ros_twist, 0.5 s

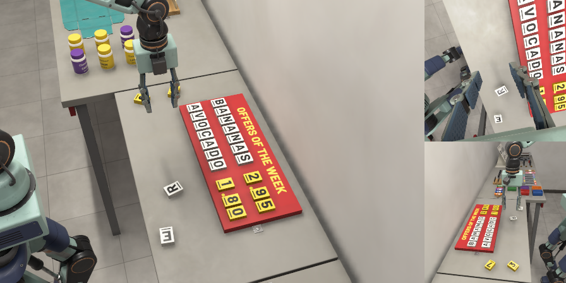R 451 99 196, 1 0 -100, 99 -13 1, 56. Base. Camera 208 -770 1007, 28 62 -73, 91 -41 0

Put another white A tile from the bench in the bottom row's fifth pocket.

finished: true
